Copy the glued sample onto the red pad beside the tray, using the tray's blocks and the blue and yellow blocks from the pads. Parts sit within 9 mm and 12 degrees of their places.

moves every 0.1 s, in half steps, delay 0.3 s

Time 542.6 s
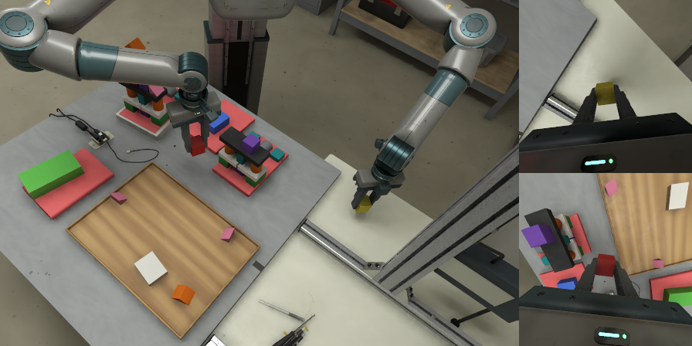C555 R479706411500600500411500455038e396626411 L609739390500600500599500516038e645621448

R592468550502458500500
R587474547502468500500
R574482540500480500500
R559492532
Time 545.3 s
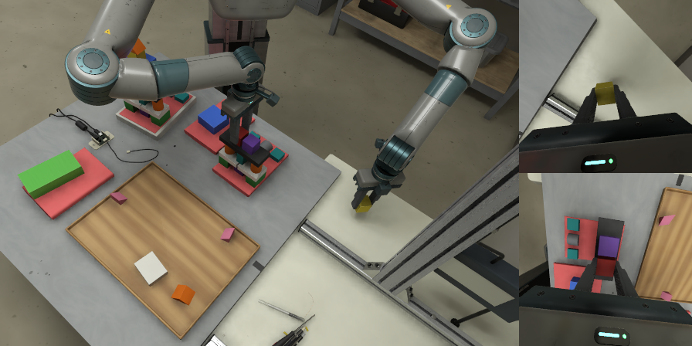C555 R510711426499600500438499422038e432633397 L609739390500600500599500516038e645621448

hold
R500496502
R500482502
R500466502
R498442500
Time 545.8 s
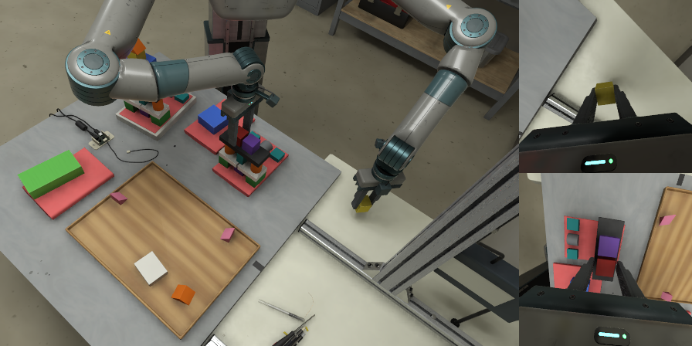C555 R510711426499600500438499422053e432633397 L609739390500600500599500516038e645621448

R497428494
R495428464500498500500
R495440432500494500500
R492466396502492500500e460456503
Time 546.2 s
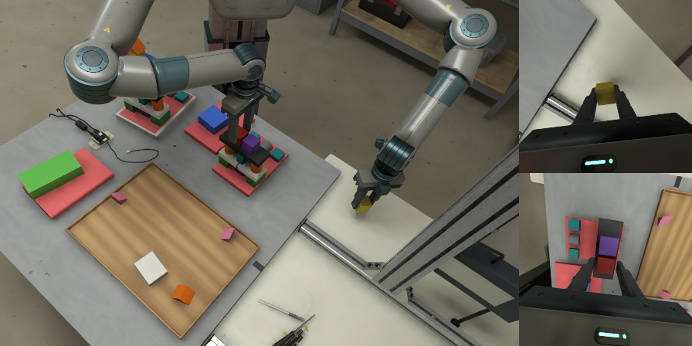C555 R510707426500600500438500422053e432631397 L609739390500600500599500516038e645621448

R491488376502488500503
R488508368500486500500
R487518364498486500500
R490528366498486500500
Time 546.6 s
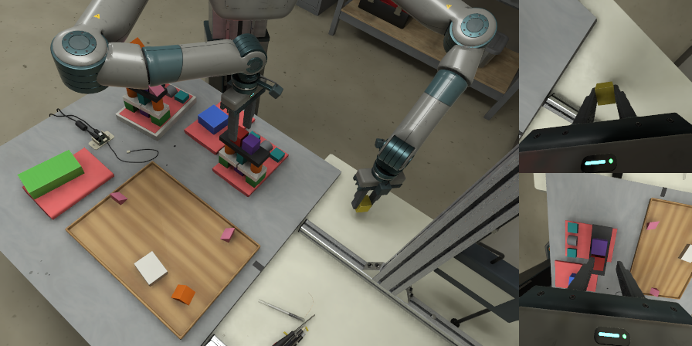C555 R510697417500600500440500420053e428623396 L609739390500600499599500516038e645621448

R490536368498486498500
R491550374498484498500
R490564382498484498500
R492584394498484500500
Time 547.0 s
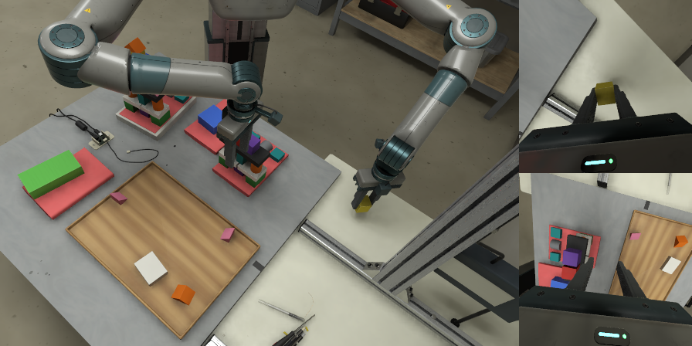C555 R508699396499600501446500416056e424621397 L609739390500600500599500516038e645621448

R491598408498486500500e538544497
R494610428496486501500e536554501
R495612448496486501500e535556503
R498606468
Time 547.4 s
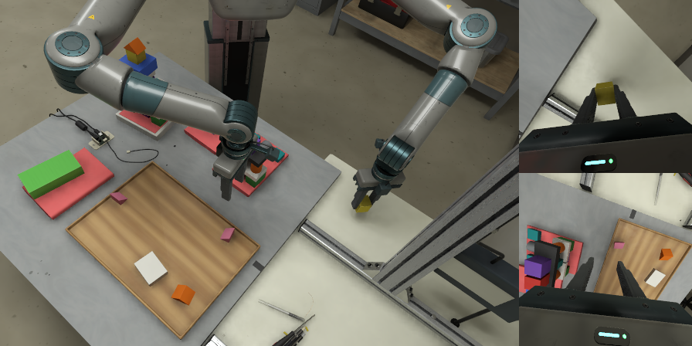C555 R507709376500600501454501411056e426625397 L609739390500600500599500516038e645621448

R498592482498492498500
R499572492498496498500
R498554498
R500532500
